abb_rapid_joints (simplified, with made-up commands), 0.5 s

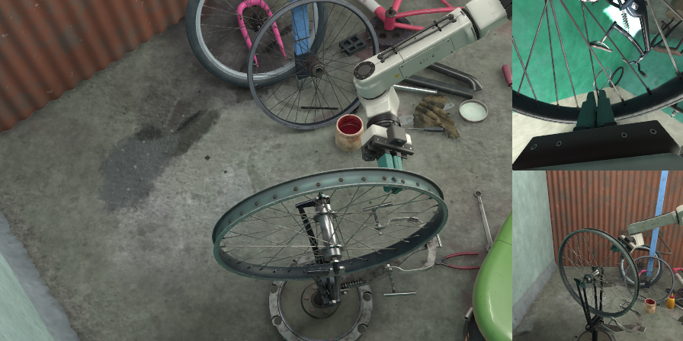R joints 70 26 -126 85 120 -75 -141, 452 281 774, -57 82 3, -72 -48 -50, 8. Torso joints 508. Camera 266 839 1761, 38 -38 -84, -82 -56 -11
MoveAbsJ [69.9,26.4,-126.3,85.5,120.5,-75.0,-140.9], v10, fine, tool0;
g_MoveTo 8.0;
Set_torso [507.8];

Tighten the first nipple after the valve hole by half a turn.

MoveAbsJ [51.1,29.1,-114.3,89.8,107.9,-80.7,-132.4], v200, fine, tool0;
g_MoveTo 9.0;
Set_torso [509.0];
